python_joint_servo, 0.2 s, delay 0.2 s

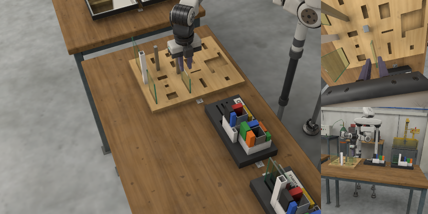R joints 70 98 -84 107 99 -93 -45, 700 -128 105, 0 1 -100, -99 13 0, 20. Torso joints 628. Base. Camera 1192 811 1071, -25 -62 -74, -89 45 -8
arm.servo_j([1.221, 1.706, -1.466, 1.870, 1.735, -1.626, -0.781])
arm.gripper.move(0.020)
torso.move(0.628)
base.move(0.000, 0.000, 0.000)

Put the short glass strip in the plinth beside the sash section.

arm.servo_j([1.222, 1.694, -1.481, 1.874, 1.713, -1.617, -0.782])
